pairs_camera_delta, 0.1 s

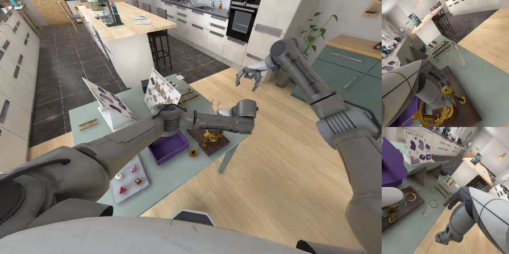R 301 -224 698, 0 63 78, -75 -52 42, 74, tips 11 6 134, 25 96 136, 7 96 135, -11 43 72. L 196 -22 766, 1 63 77, 52 66 -55, 24, tips 15 -29 134, 26 -70 136, 7 -70 136, -10 -43 71. Base. Camera 737, 0 -63 -78

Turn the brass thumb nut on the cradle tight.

R: position x=-2 y=+0 z=+0 index index_x=+0 index_y=+0 index_z=+0 middle middle_x=+0 middle_y=+0 middle_z=+0 ring ring_x=+0 ring_y=+0 ring_z=+0 | L: position x=-1 y=+0 z=+0 rotation rx=+0.4 ry=-0.6 rz=+0.0 grip=-18 thumb thumb_x=+1 thumb_y=-4 thumb_z=+0 index index_x=+0 index_y=+6 index_z=+0 middle middle_x=+0 middle_y=+6 middle_z=+0 ring ring_x=+0 ring_y=+0 ring_z=+0 | base forward=+0 left=+0 turn_left=+0.0
